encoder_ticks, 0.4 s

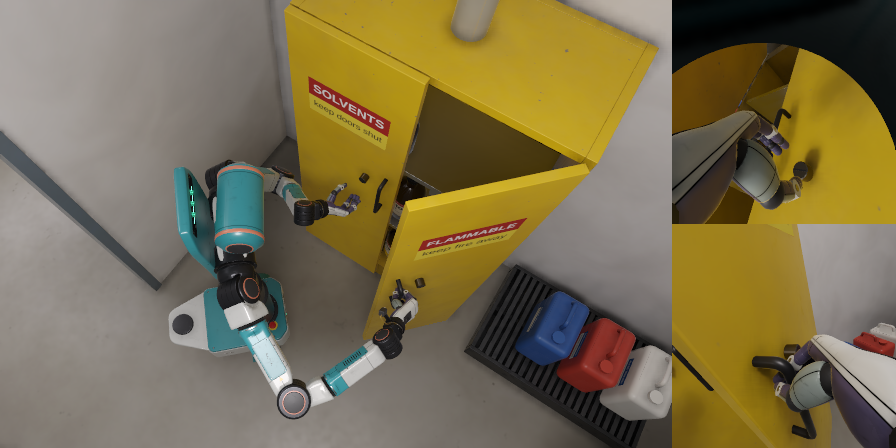R joints 41 68 -35 101 112 -44 22, 540 -232 1007, -8 82 -57, 100 10 1, 0, tips 16 47 121, 23 53 121, 7 51 123, -12 59 119, -27 54 107. L joints 32 23 -49 140 -23 -115 -80, 451 163 1001, 71 70 0, -43 44 79, 43, tips 15 -19 122, 21 -76 123, 4 -76 123, -13 -77 120, -28 -79 107. Torso joints 383. Camera 225 -640 2613, 9 39 -92, 98 -19 1
2511,2817,1645,3199,3323,1547,2303,0,16,47,121,23,53,121,7,51,123,-12,59,119,-27,54,107,2409,2313,1495,3645,1789,740,1136,43,15,-19,122,21,-76,123,4,-76,123,-13,-77,120,-28,-79,107,383

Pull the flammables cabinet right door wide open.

2482,2845,1700,3077,3381,1524,2233,0,19,73,106,20,40,115,5,42,119,-12,54,118,-27,54,107,2409,2312,1494,3645,1788,739,1136,43,15,-18,122,21,-77,122,4,-75,123,-12,-77,120,-28,-78,107,383
